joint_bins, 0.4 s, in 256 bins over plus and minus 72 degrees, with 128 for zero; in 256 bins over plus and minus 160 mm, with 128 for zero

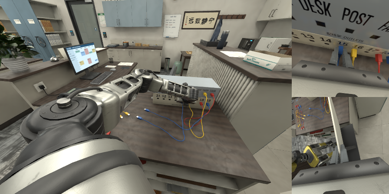R joints 131 66 -121 81 -42 88 -35, 450 -324 330, 4 58 -81, 77 -54 -34, 4. L joints 81 39 -104 67 44 -63 93, 635 382 67, 49 48 -73, 70 -71 0, 14. Torso joints 464. Base. Head 55 35. Camera 89 71 505, 47 67 -57, 82 -57 0

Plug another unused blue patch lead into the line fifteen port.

129 129 128 129 128 128 128 0 129 130 128 134 126 125 132 58 128 128 128 128 128 128
